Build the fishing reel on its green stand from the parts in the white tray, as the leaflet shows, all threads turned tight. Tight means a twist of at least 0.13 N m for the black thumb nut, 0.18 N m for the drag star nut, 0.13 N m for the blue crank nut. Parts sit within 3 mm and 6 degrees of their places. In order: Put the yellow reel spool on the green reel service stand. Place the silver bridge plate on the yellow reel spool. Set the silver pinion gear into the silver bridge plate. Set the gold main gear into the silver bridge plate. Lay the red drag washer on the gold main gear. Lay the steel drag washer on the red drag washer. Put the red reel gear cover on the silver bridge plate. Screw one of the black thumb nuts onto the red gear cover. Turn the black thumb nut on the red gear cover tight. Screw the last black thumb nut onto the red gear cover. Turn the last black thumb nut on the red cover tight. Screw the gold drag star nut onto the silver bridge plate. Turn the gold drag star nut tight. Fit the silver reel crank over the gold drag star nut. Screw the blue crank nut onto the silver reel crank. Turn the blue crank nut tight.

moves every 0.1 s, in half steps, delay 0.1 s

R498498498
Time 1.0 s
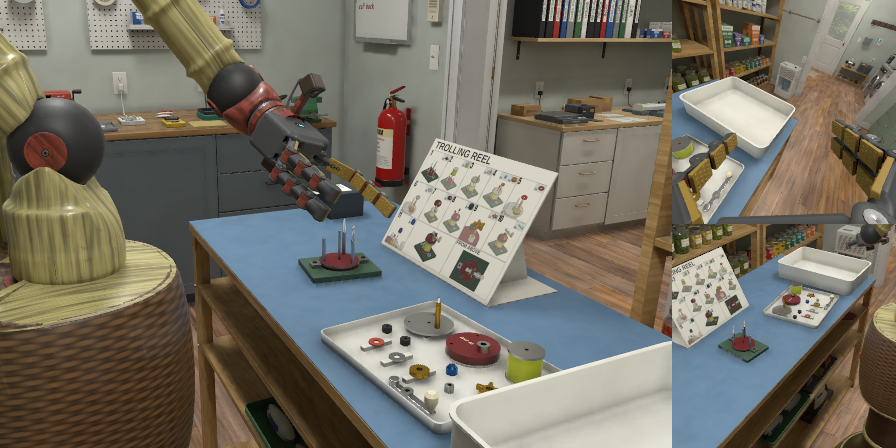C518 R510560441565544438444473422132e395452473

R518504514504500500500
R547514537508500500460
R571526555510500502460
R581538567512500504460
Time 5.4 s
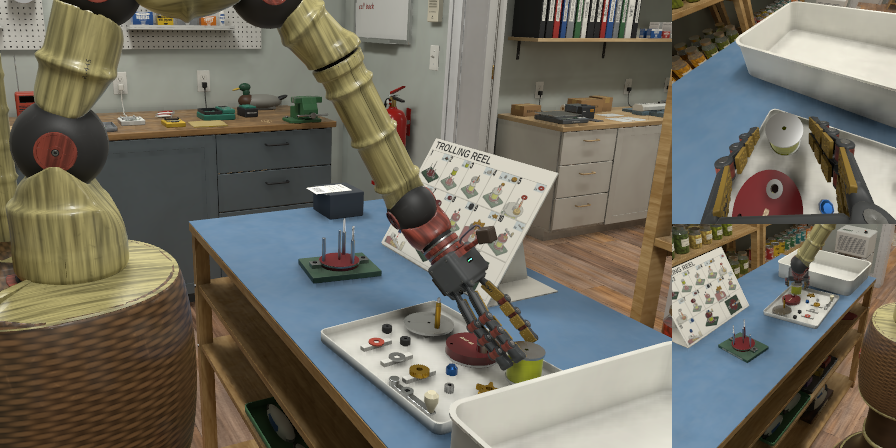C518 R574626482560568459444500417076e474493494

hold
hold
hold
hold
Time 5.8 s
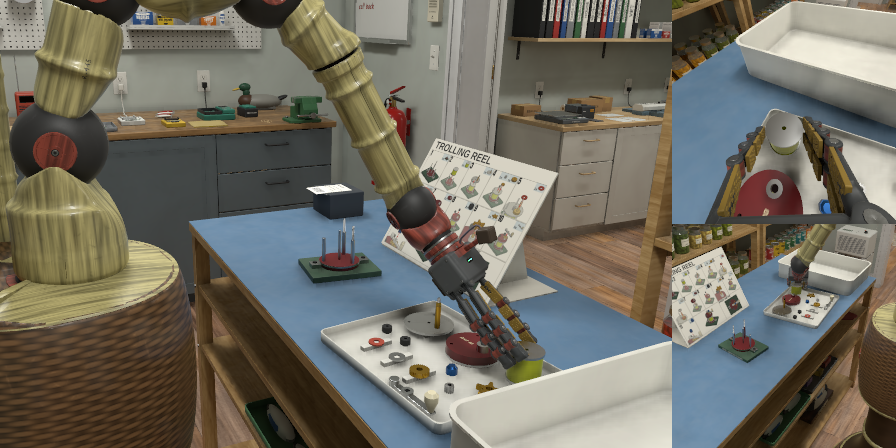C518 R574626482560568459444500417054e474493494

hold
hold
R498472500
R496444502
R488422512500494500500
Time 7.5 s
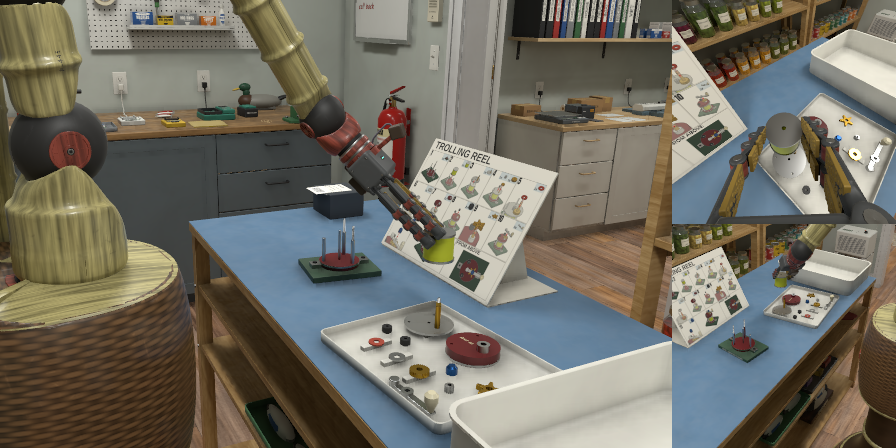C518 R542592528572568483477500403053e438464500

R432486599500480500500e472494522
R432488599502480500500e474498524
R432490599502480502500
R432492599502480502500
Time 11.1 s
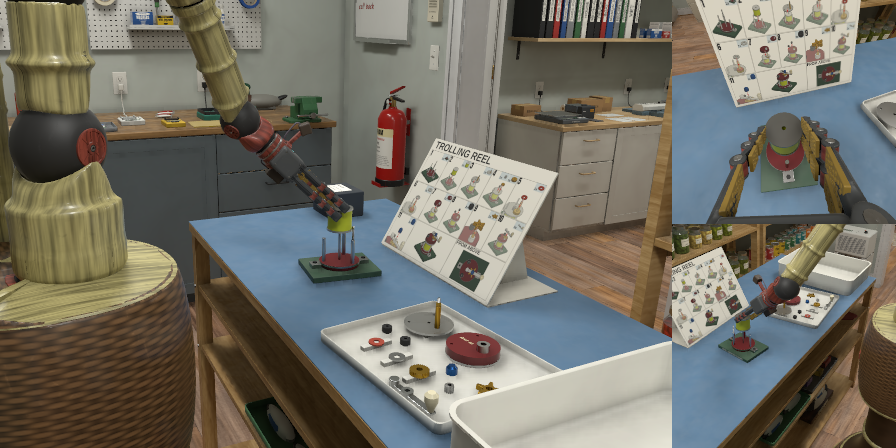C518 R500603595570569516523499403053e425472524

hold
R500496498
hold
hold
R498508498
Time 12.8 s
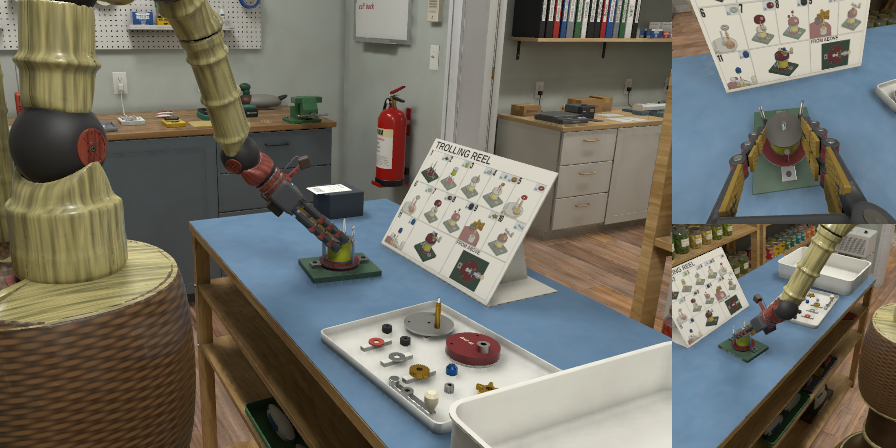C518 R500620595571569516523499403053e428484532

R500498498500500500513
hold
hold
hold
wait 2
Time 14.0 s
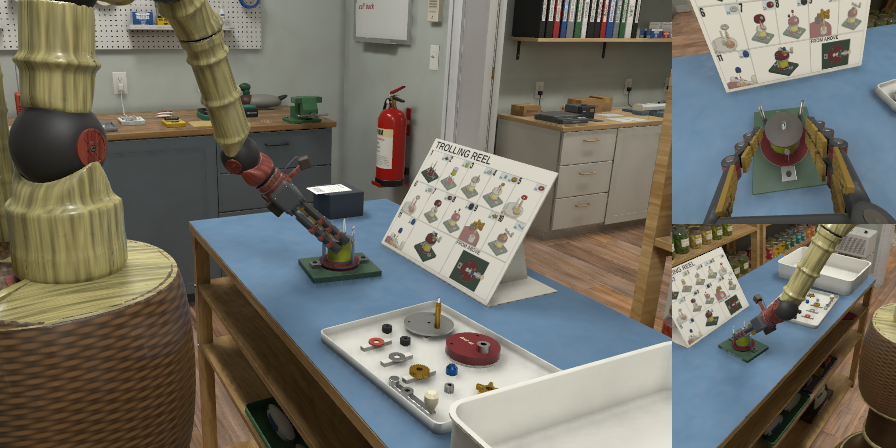C518 R500620595571569516523499403066e428484532

R500472498
R500446496
R498418496
R502404492500498502500
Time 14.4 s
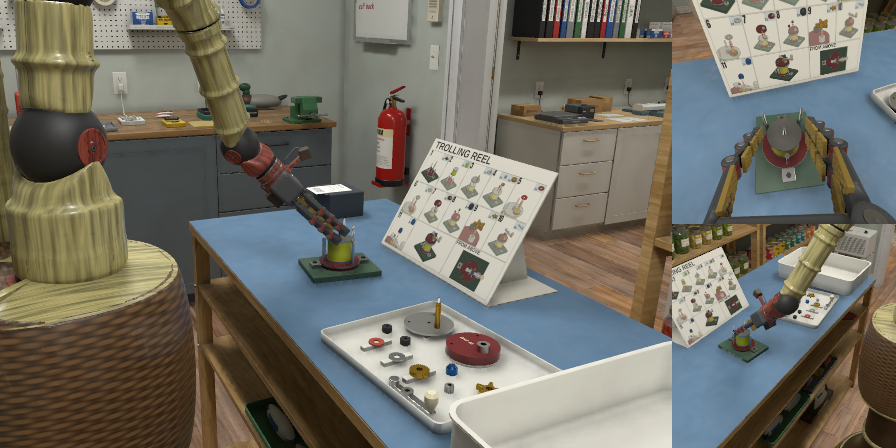C518 R500613595571569516523499403066e427480529

R516416472498486510500
R533442445494472518462
R547464417492464522500
R554478403490460522500
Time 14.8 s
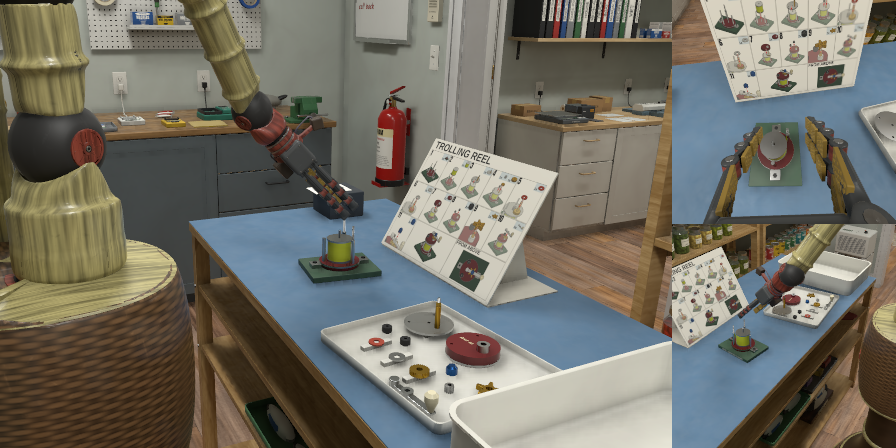C518 R505598587561575524537499407066e427466516

R556490399488458520500
R558496399488458516500
R558502399490458512500
R556506397492458508500
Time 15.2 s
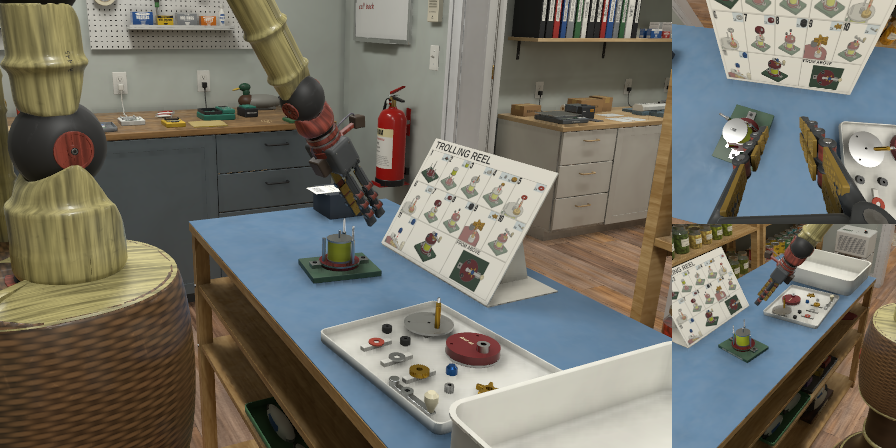C518 R517597566541585534565500424044e436456502

R554508395494458504500
R554512395498458500500
R556516397502458496500
R556520399506458494500
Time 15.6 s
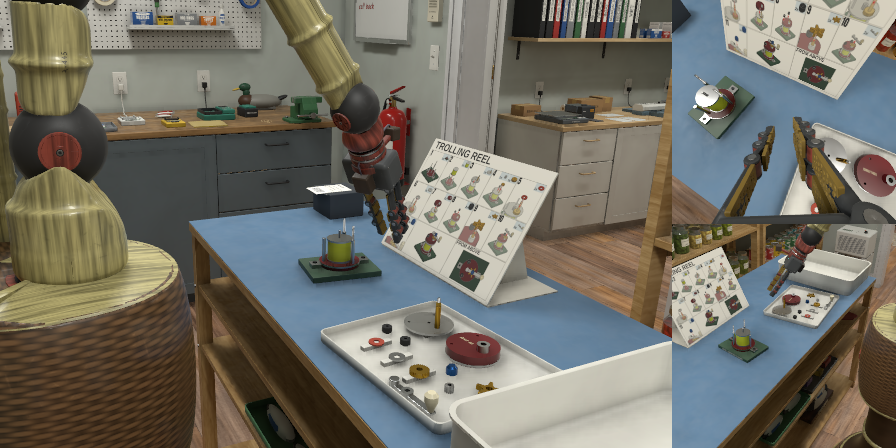C518 R529599544526586543586500449028e447457492

R556526403512458494500
R554532405516458494500
R554540409518458494500
R551546419520460494500
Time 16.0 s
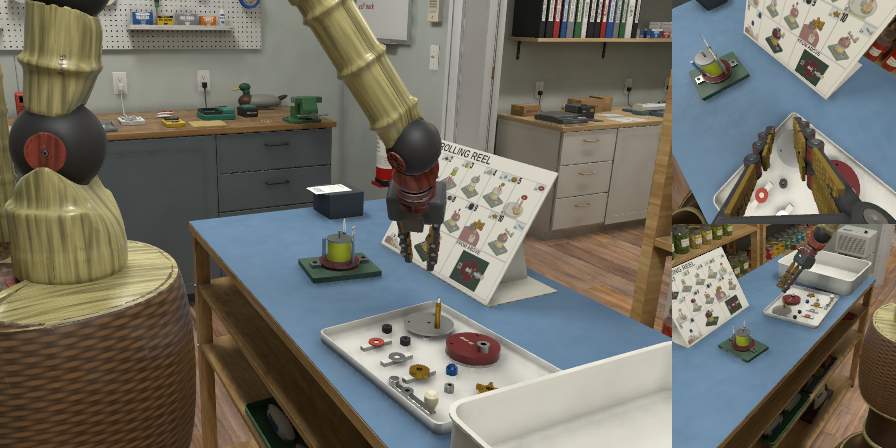C518 R541606523512580559598501479028e463467480

R537550443518468496500
R521546470514478498500
R506530494508486498500
R500512502504494498500
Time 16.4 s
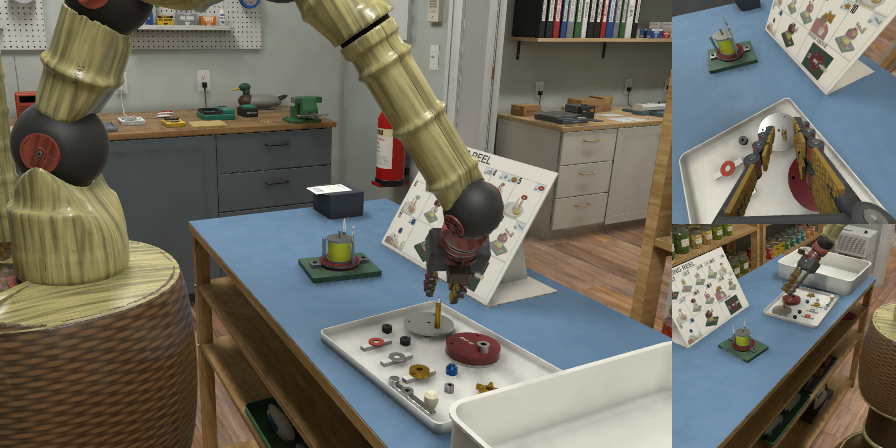C518 R548617512499572570600501501028e480484469

hold
R496498500
R498498500
hold
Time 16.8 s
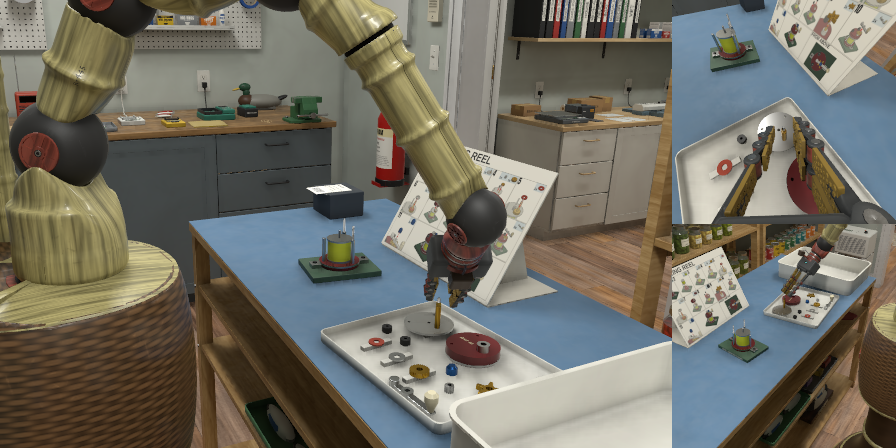C518 R548617512498571571600500503028e483487468

hold
hold
R496496504
R494496504
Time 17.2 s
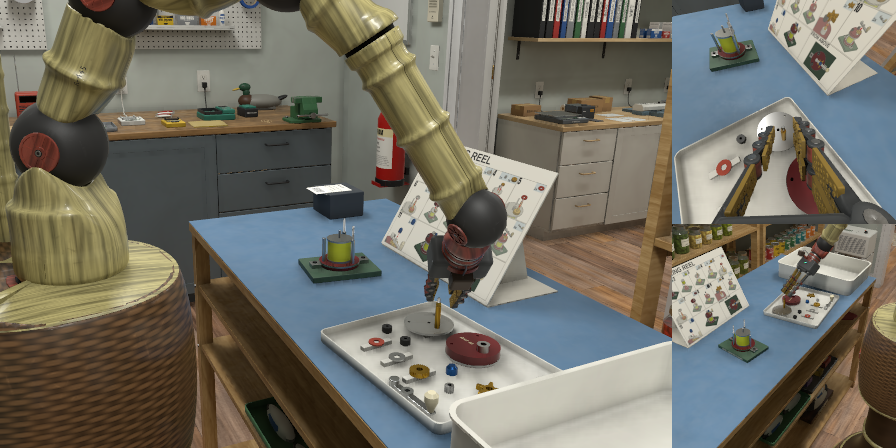C518 R548618512498571571600500503028e483487468

R496496504
hold
hold
hold
R496508504
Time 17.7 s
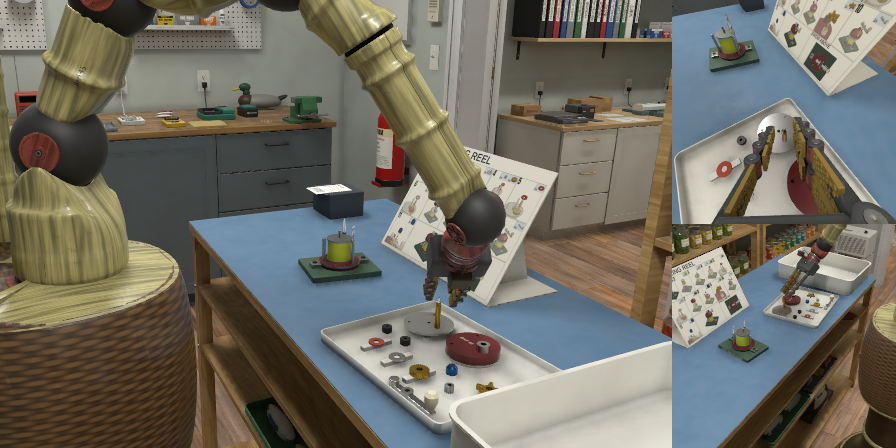C518 R548618513498571571600500503028e482487469

R496522508
R496536514
R496540516
R496534512502500500500
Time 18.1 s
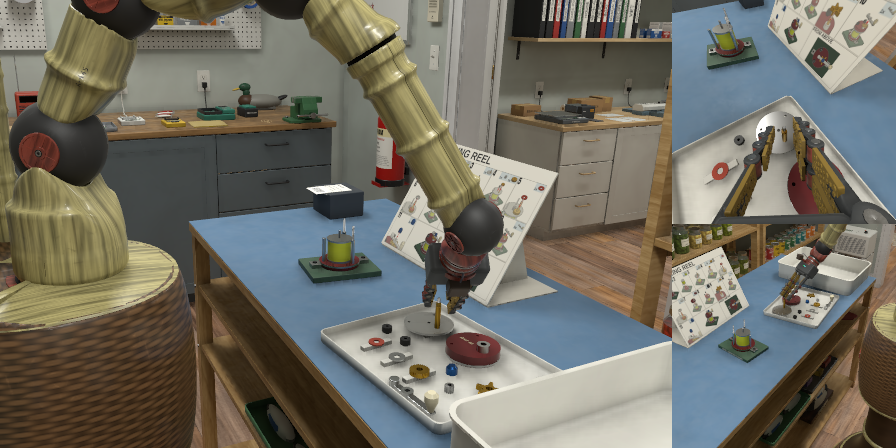C518 R548622515498571571600500503028e485490470

R496520508
R496508504500500500500
R496502504
hold
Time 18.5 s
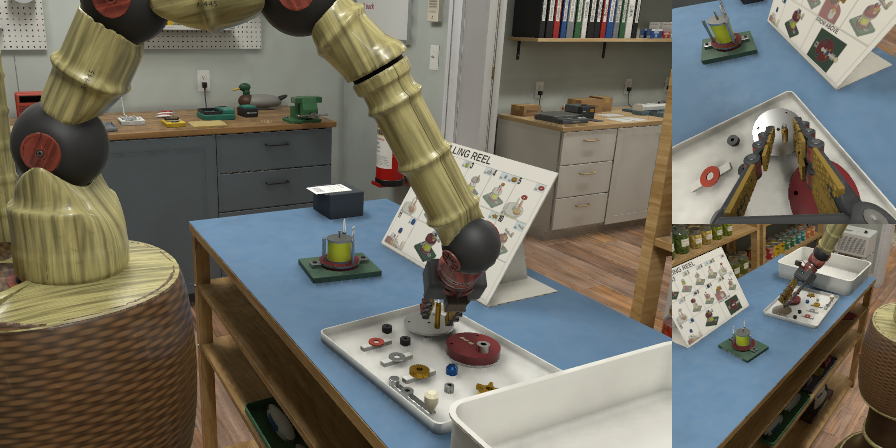C518 R548628517498570571600500503028e487495470

hold
R498496500500500500472
hold
hold
hold
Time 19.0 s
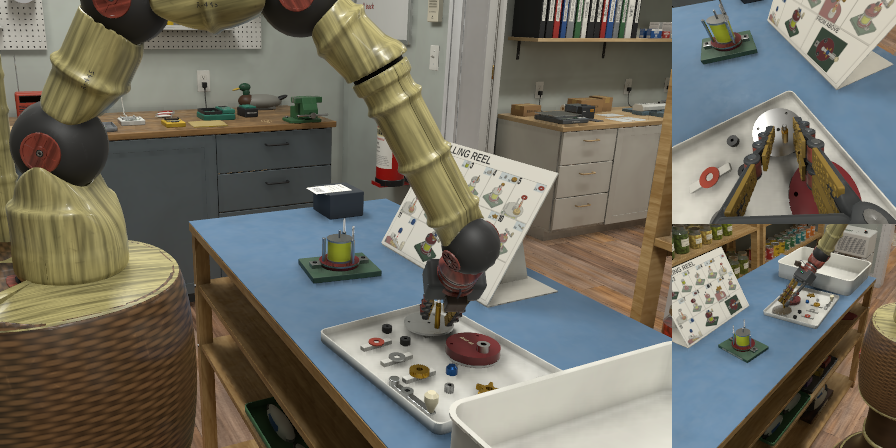C518 R548629517498570571600501503028e487495470

hold
hold
hold
hold
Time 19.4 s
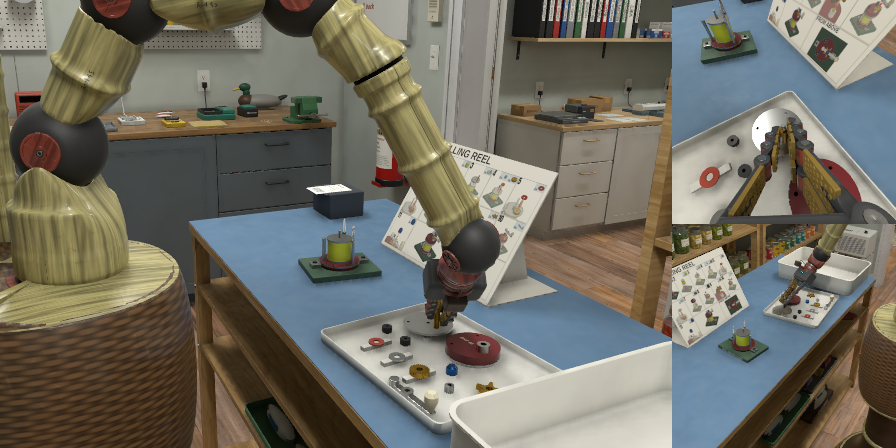C518 R548629517498570571600501503010e487495470

hold
hold
hold
hold
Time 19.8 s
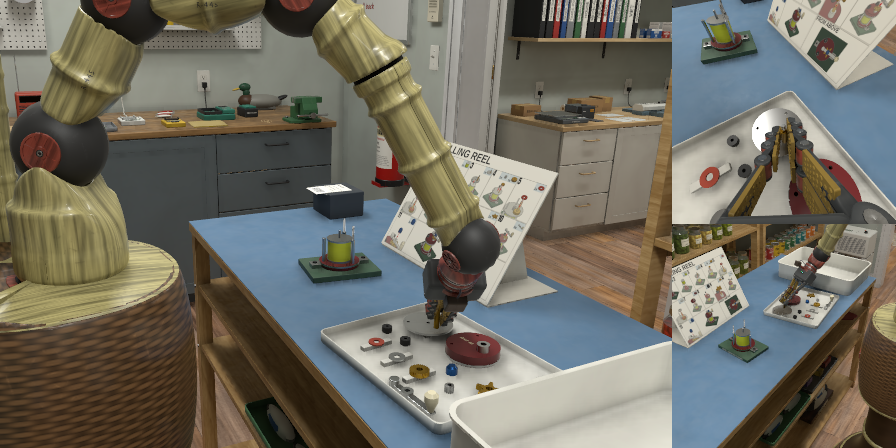C518 R548629517497570571600501503009e487495470

R498472500
R496448502498502500500
R492430506490518500500
R484426514484534502500
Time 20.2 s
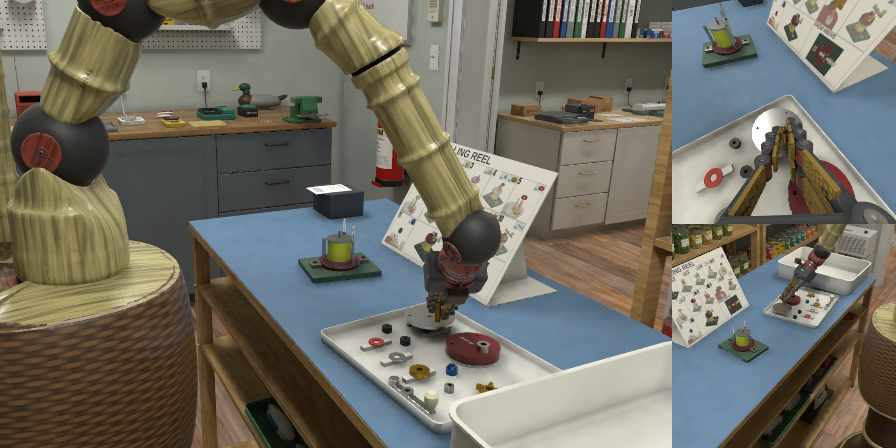C518 R548624517498571571600500502009e485491471

R474420528478546502500
R463422539478552506500
R455428551480556508500
R449438559484556508500
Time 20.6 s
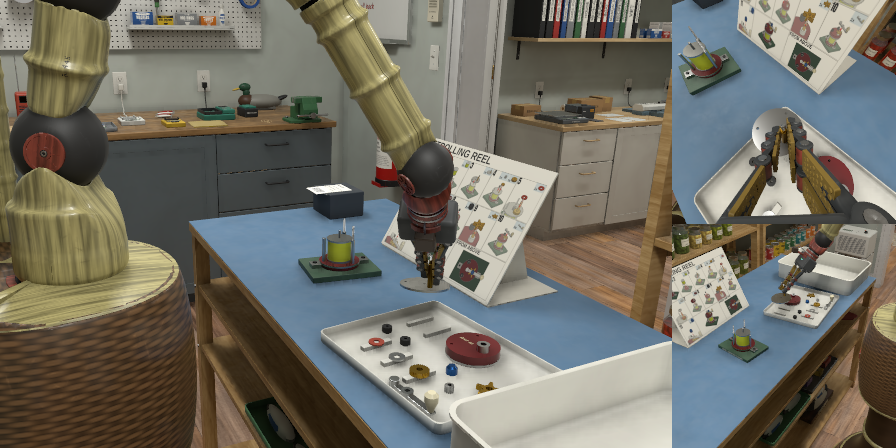C518 R543608522518580557595500470009e465470478

R443448567488556508500
R441456571492556508500
R445468567496552506500
R449478561500546502500
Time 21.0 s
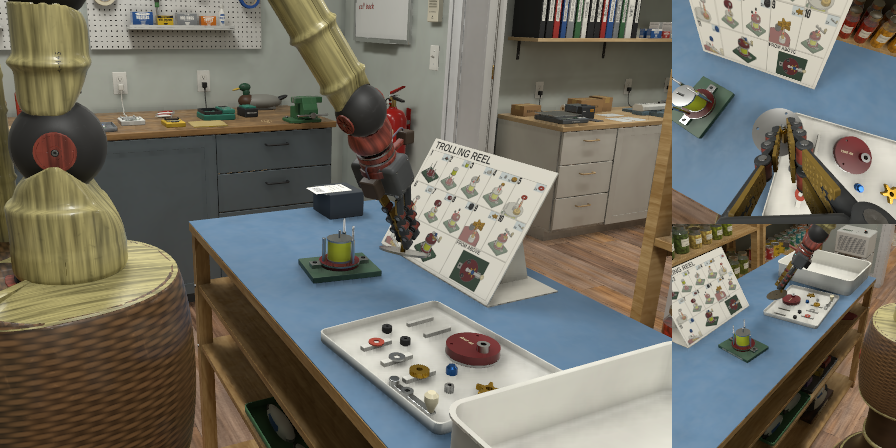C518 R531597536534587536574499433009e446455489

R451482561504546498500
R445482567506552494500
R437488573506556490500
R435494577506556486500
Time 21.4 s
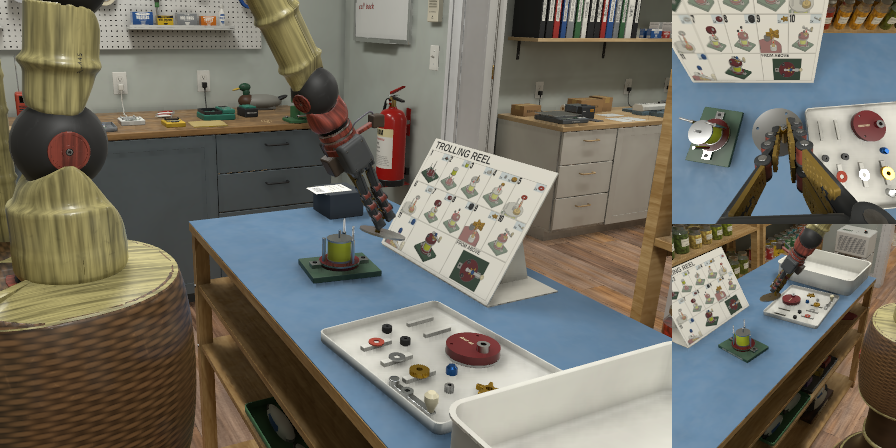C518 R521593550546586522544499410009e439448500

R439502577506554482500
R443510575504554480500
R453520565502550480500
R469526545500538482500
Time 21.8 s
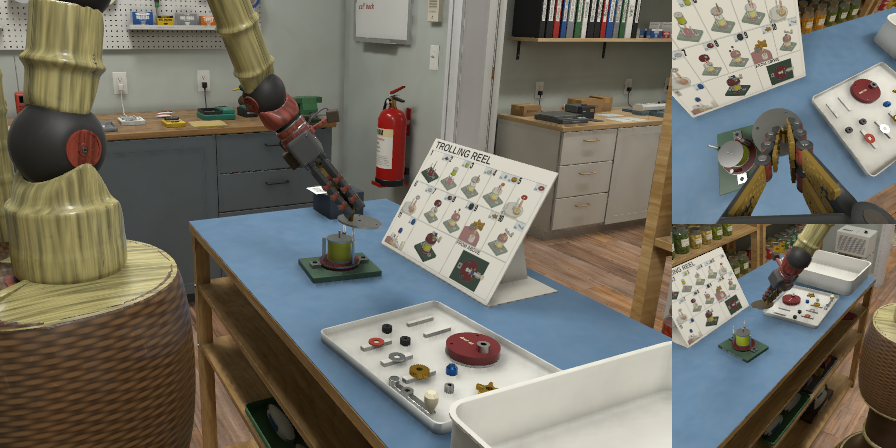C518 R507594567563578501503499400009e432452518

R486526524500526486500
R496516508500514492500
R500506498500506498500
hold
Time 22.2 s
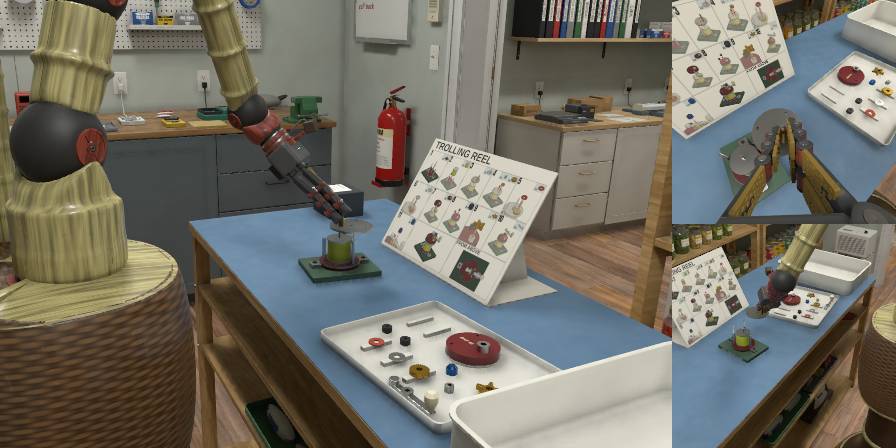C518 R503599575569571486481499402009e431461533

hold
hold
hold
hold
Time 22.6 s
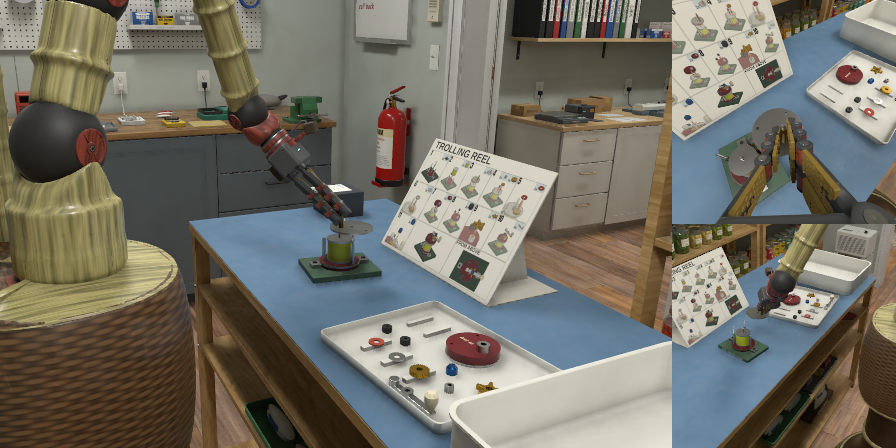C518 R503600575569571486480499402009e431461534

hold
R500496494
R502496492
hold
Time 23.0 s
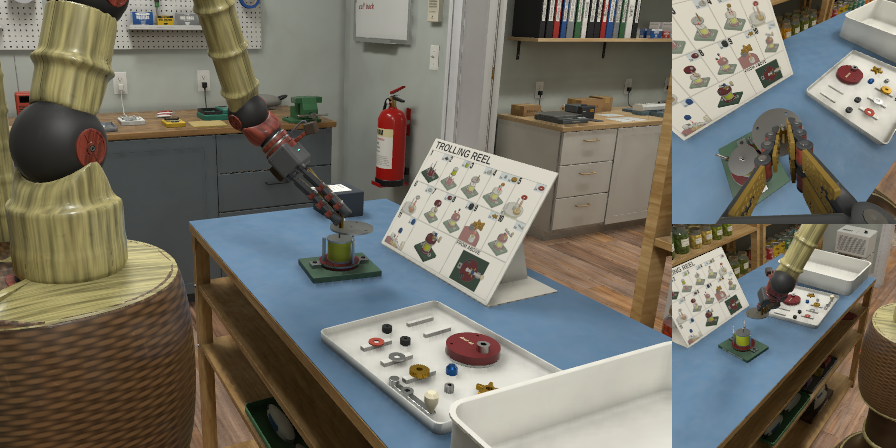C518 R503600574569571485480499402009e431461534

hold
hold
R490498524500500498500
R481498548
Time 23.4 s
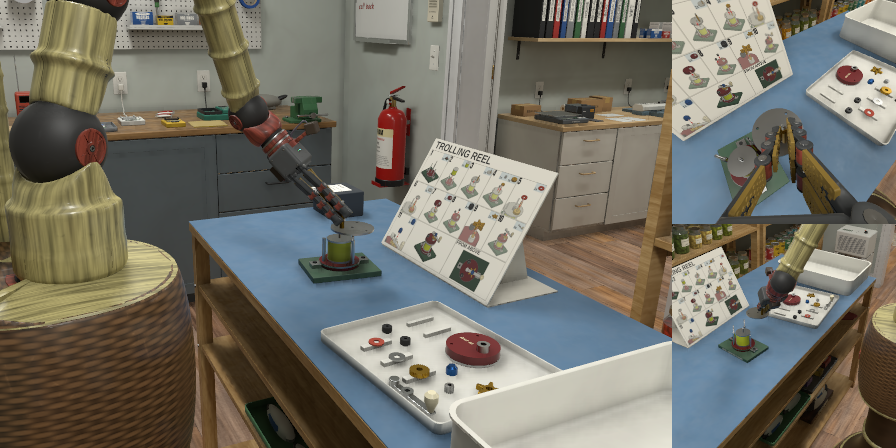C518 R503600574569571485480499402009e431461533

R475500566500500498500
R475498572502498498500
R479498558
R485498538
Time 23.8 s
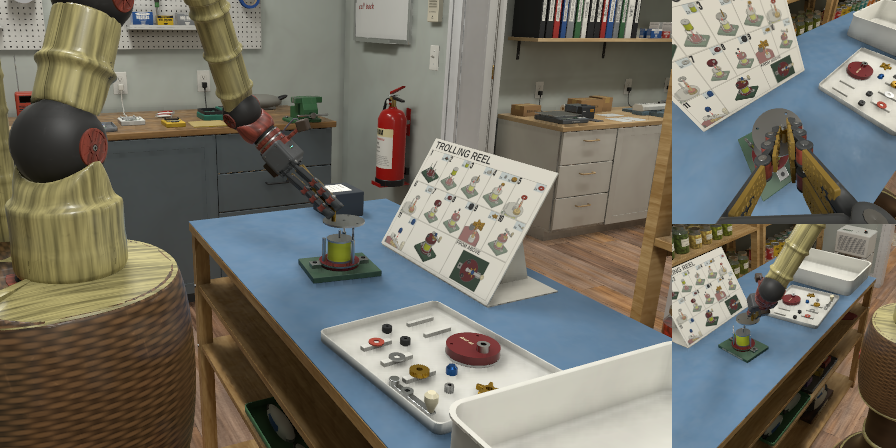C518 R499600589570570486480499402009e429465541

R492496520
R496496510
R498500504500498500500
R498504500
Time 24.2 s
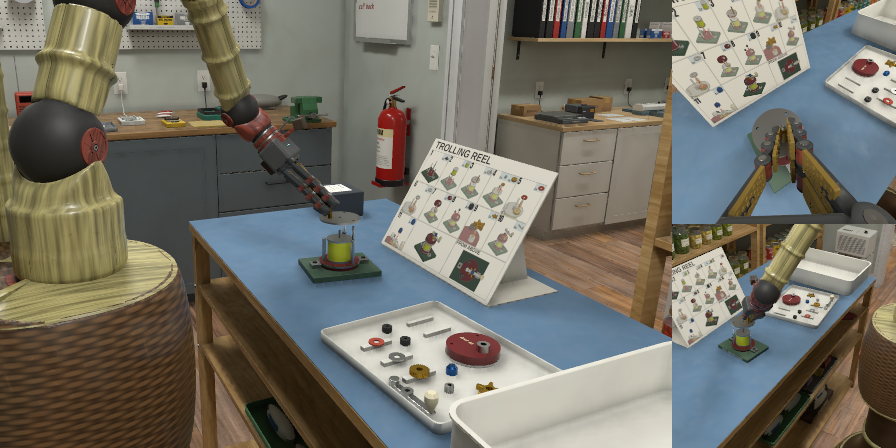C518 R497601594570570486481500402009e427467544

R498504498
hold
hold
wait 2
R500500498
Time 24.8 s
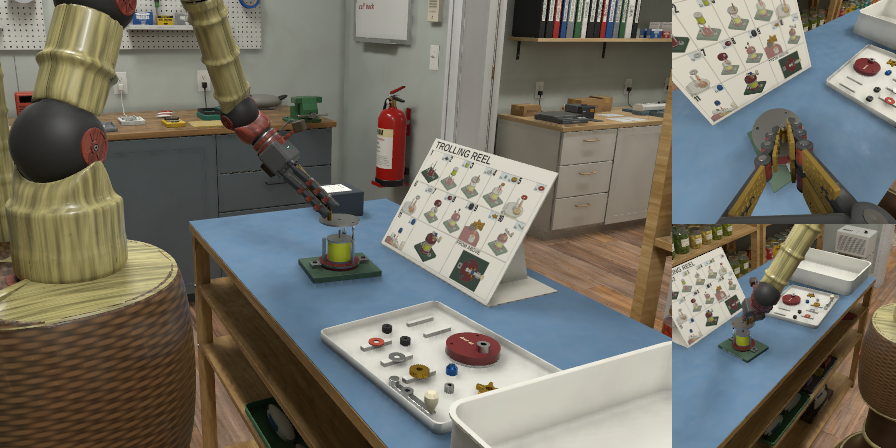C518 R497602594570570486481499402009e427468545

R500504498
R500506498
R500504496
R500502496
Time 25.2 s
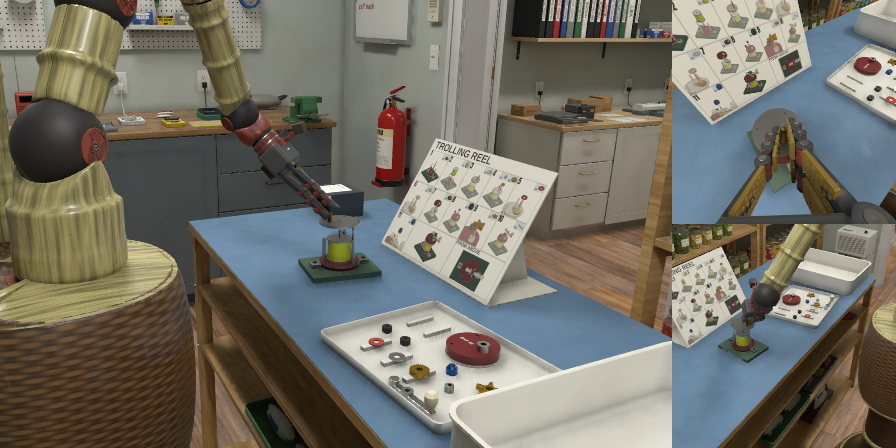C518 R497603594570570486481499402009e428469545

hold
hold
hold
R498510496
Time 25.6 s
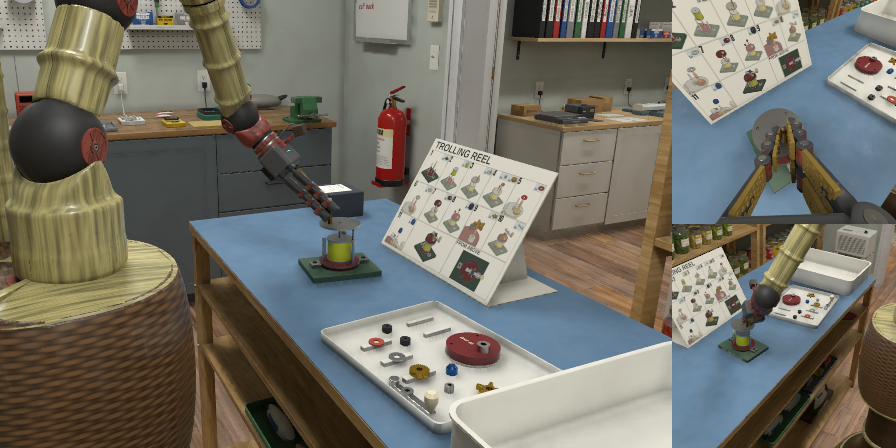C518 R497604594570570486481499402009e428469546

R498524496
R500528498
R500522498
R498514496502502500500
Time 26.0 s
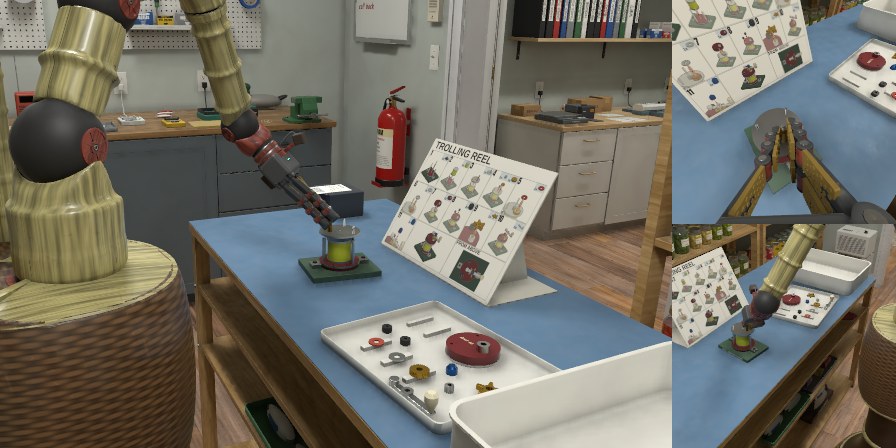C518 R497609594570570486481499402009e429472548

R498506496
hold
hold
R500498498500500500515
hold
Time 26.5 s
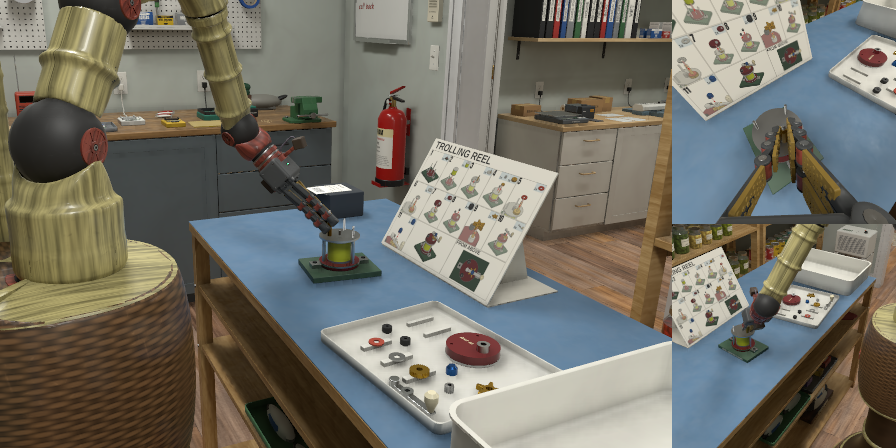C518 R497611594570570486481500402009e429474549

hold
hold
hold
hold
hold
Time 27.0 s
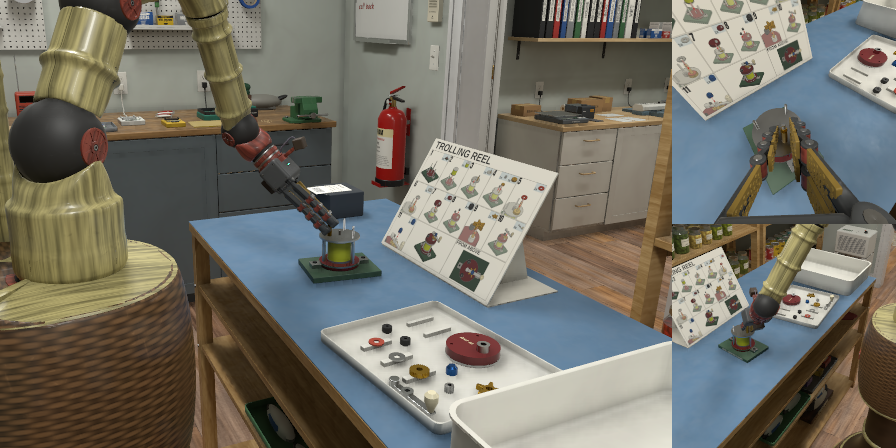C518 R497611594570570486481500402022e429474549

hold
hold
hold
R500476496
R500450496
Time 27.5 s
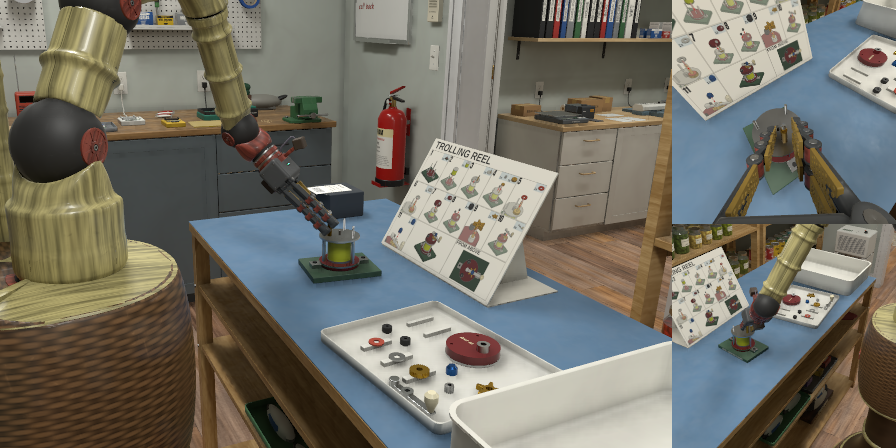C518 R497611594570570486481500402024e429474549

R498424496
R500412490500502500500
R513426466502518506500
R527454434504536512500
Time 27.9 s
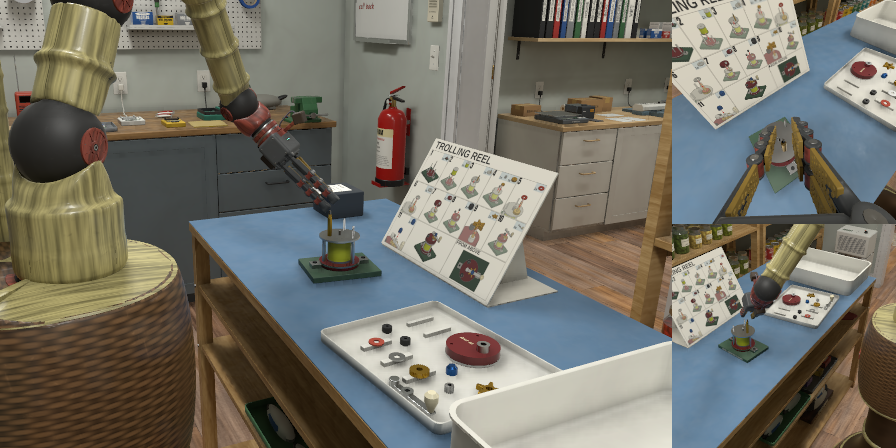C518 R497595593570570485479501402024e427465542

R542478409504548516500
R546492395506554518500
R546502387510556518500
R546506387512556516500
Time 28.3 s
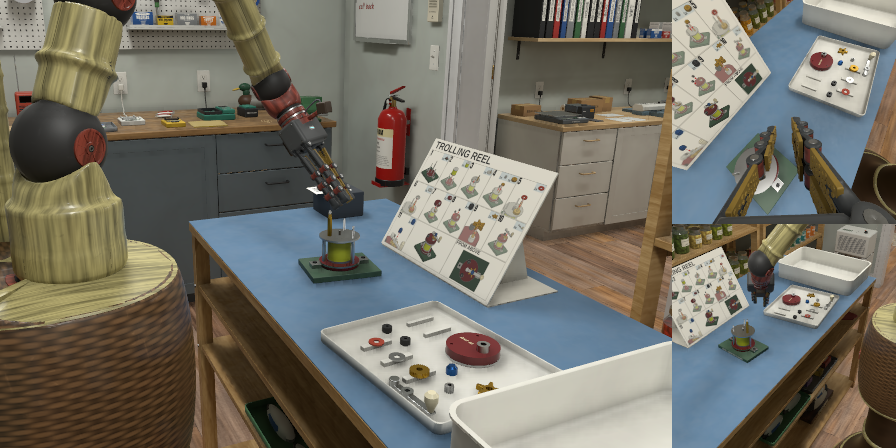C518 R506591574552579467446500416024e434460534

R546508387512556514500
R544510389512554512500
R544512389514554510500
R542514391516554508500
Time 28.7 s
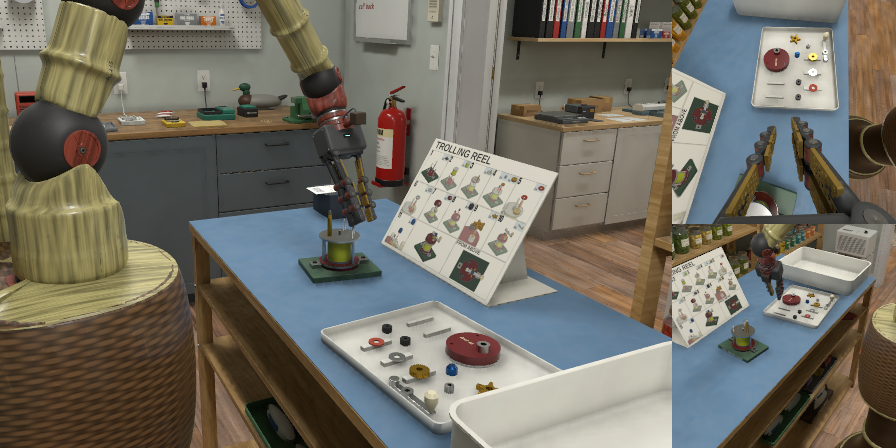C518 R515594550528587459417500444024e445459524

R542516391516552508500
R542518391516550506500
R542520391516552504500
R540522393516552502500
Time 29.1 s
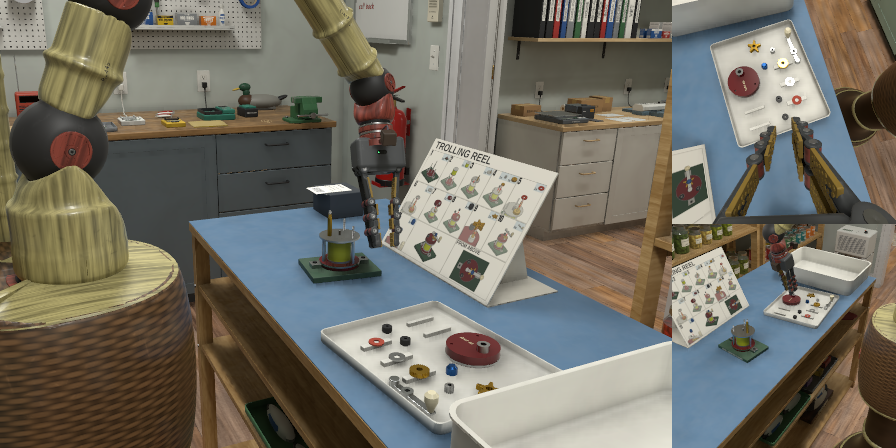C518 R525598526507593464402500481024e456459512

R540524393516550500500e555510441
R540526393518550496500
R540530395518552494500
R536534395516552494500
